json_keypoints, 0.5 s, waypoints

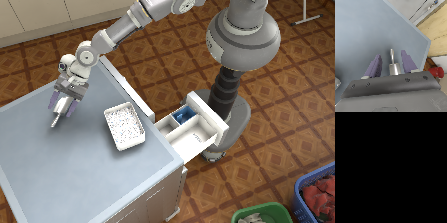R 842 139 210, 65 24 -72, 71 -53 47, 54. Camera 719 738 1021, -22 -47 -85, -92 39 2
{"arm": {"points": [763.7, 110.0, 295.8, 816.1, 158.3, 192.4, 868.4, 119.0, 227.0]}}

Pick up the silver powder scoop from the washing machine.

{"arm": {"points": [751.2, 66.7, 306.6, 785.7, 110.9, 194.2, 841.8, 70.0, 219.7]}}
